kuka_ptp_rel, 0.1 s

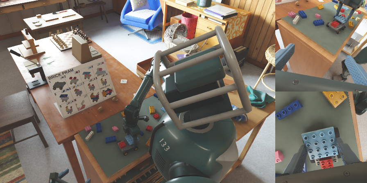R joints 65 78 -109 129 -125 61 27, 266 -310 81, 1 0 -100, -56 83 0, 63. L joints 57 19 -75 55 129 -69 84, 485 -21 149, -30 -84 -45, -94 34 0, 110. Torso joints 459. Base. Camera 169 450 1055, 6 -77 -64, -100 -7 -1

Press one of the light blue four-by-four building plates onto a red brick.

R: PTP_REL {A1 -0.47, A2 -0.35, A3 -0.15, A4 -0.49, A5 -0.44, A6 -0.48, A7 0.20}
R: GRIP(54.2)
L: PTP_REL {A1 0.02, A2 -0.08, A3 -0.01, A4 -0.12, A5 0.00, A6 -0.03, A7 -0.01}
